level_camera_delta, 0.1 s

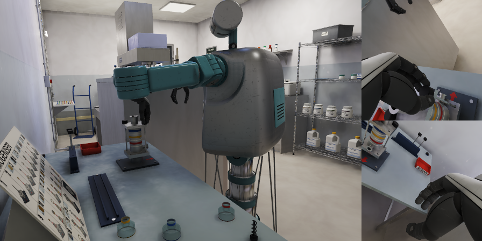R -3 135 1394, 0 100 0, -98 0 -18, 38, tips 14 20 124, 24 73 125, 7 73 125. L -171 186 1059, 0 100 0, -18 0 -98, 16, tips 17 -33 124, 24 -64 126, 6 -65 124. Base. Camera 393, -1 18 98, 100 3 0

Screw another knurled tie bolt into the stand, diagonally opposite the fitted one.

R500500500t500500500m500500500 L499499499500538500484t504473488i497517494m499512495 B500500500
